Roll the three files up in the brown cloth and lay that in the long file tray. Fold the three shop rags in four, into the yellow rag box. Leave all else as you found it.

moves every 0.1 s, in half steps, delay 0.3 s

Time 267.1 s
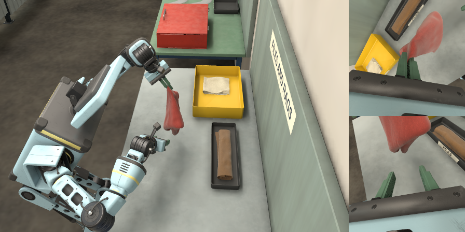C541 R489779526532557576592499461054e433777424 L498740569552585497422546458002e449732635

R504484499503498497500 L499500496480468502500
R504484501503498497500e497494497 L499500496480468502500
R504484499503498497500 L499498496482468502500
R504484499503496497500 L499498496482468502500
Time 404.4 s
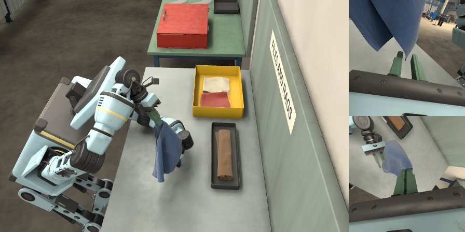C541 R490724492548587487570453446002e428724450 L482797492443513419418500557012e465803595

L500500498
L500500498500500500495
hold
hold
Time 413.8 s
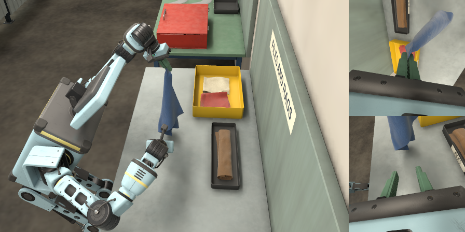C541 R490778522507559581600500491040e438778428 L498719578550587504419545538001e443722628

R503496505 L500498500517532502500
R503494505 L500500500517532502500e496496501
R502496508502498500500 L500500500519532502500
R502494510 L500498500519532502500
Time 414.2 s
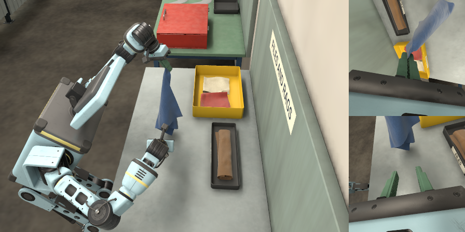C541 R490778523506558581600500492040e438778429 L498719578549587504431536563001e444723627

R504494509 L500498500517534502500
R504492509 L500500500517534502500
R503494512502498500500 L500500500519532502500
R503492514 L500500500519532502500
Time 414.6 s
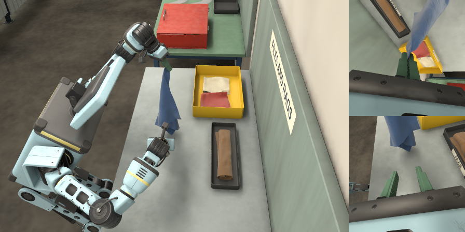C541 R491776525506557582600500493040e440778430 L498719578549587504448525582001e443722627

R505492513 L500500498519532502500
R507490513 L500500500517532502500
R505492511502498502500 L500500500517532502500e494496501
R502496508 L500500502519532502500
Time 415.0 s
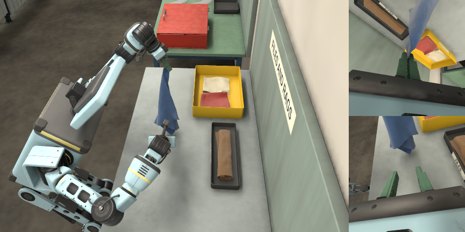C541 R492775527505557582600500494040e441777433 L498719578548587504471512595001e444723627

R500498502500500500500 L500500500516532500500
L500500498510520500500
R500500500
hold
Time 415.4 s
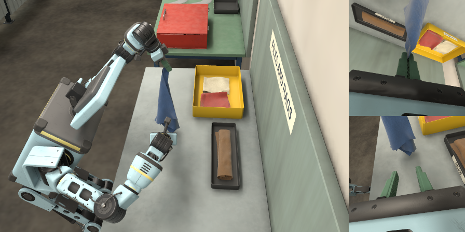C541 R493773529504556583600500495040e443777434 L498719578548587505495498600001e443722627

hold
L500502500
L500506500
L500512500
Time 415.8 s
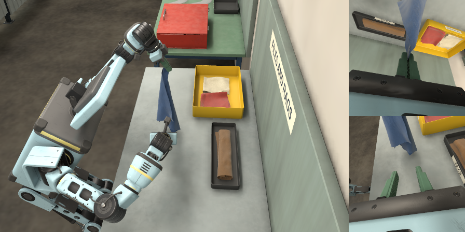C541 R493773529504556583600500495040e443777434 L498719578549587504500495600001e443722627

L500516500
L500522500
L498522502
L498514500
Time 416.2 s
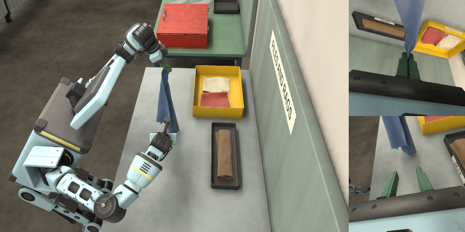C541 R493773529504556583600500495040e443777434 L498721578549587504500495600001e444724628

L500504500
hold
hold
hold
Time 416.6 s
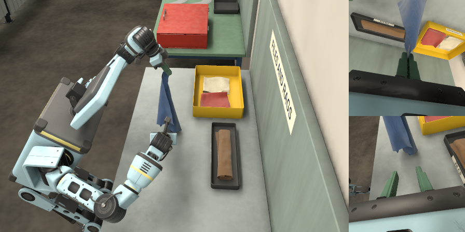C541 R493773529504556583600500495040e443777434 L497724578549587504500495600001e445725630

hold
hold
hold
hold
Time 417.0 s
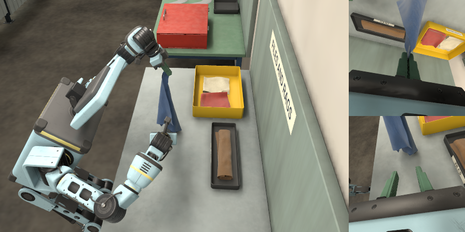C541 R493773529504556583600500495040e443777434 L498724578549587504500495600001e445725630

hold
hold
hold
hold
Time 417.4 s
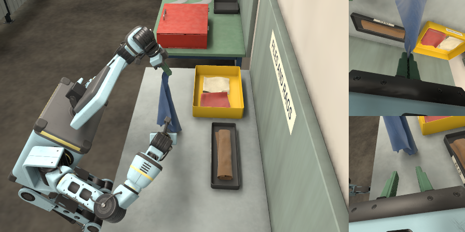C541 R493773529504556583600500495040e443777434 L498724578549587504500495600001e445725630

hold
hold
R508508517504490501500
R516516533509480502497
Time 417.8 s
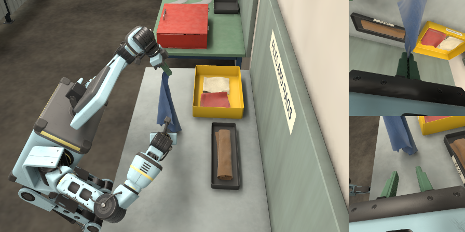C541 R493773529504556583600500495040e443777434 L498724578549587504500495600001e445725630

R520520543509478502500e529516549
R519518541509478502500
R519516539509478502500
R519518539509478502500
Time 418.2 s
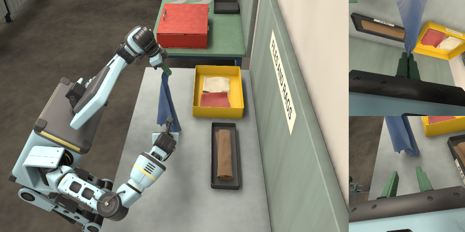C541 R495775534496553585600501504037e447780441 L498724578549587504500495600001e445725630

R519518539509478502500
R519518539509478502497
R519518539509478502500
R520518536508478500500
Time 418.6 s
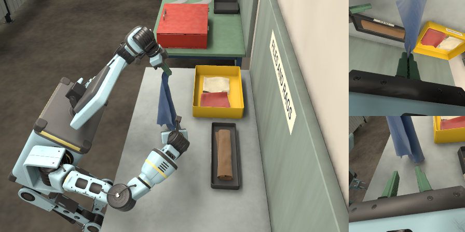C541 R499779543480547586598502522037e453783455 L498724578549587504500495600001e445725630

R518516535508478500500
R518516533509480502500
R511512522504488501500
R504504509
